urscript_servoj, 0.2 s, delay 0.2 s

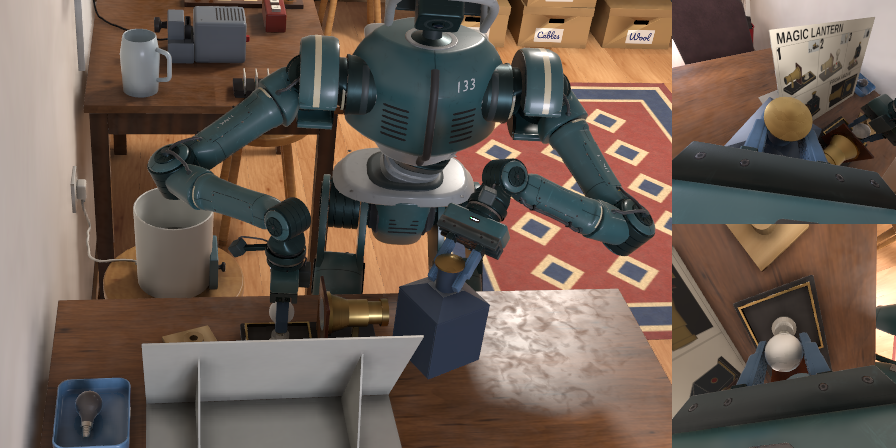R joints 51 53 -53 110 -110 101 137, 424 -262 90, 0 0 -100, -100 0 0, 43. L joints 58 29 -55 121 -143 75 39, 498 4 246, 67 -49 -56, -59 -81 1, 35. Torso joints 340. Base. Camera 1919 -302 1314, -82 7 -56, 3 100 8
servoj([0.8815, 0.9307, -0.9230, 1.9266, -1.9215, 1.7598, 2.3983]) # right
rq_move(154) # right
servoj([1.0120, 0.5053, -0.9676, 2.1200, -2.4936, 1.3072, 0.6889]) # left
rq_move(173) # left
set_torso([0.340])
set_base([0.000, 0.000, 0.0000])

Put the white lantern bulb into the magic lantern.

servoj([0.8819, 0.9323, -0.9298, 1.9261, -1.9229, 1.7534, 2.3479]) # right
rq_move(129) # right
servoj([1.0127, 0.5054, -0.9666, 2.1214, -2.4933, 1.3081, 0.6895]) # left
rq_move(255) # left
set_base([0.000, 0.000, 0.0003])
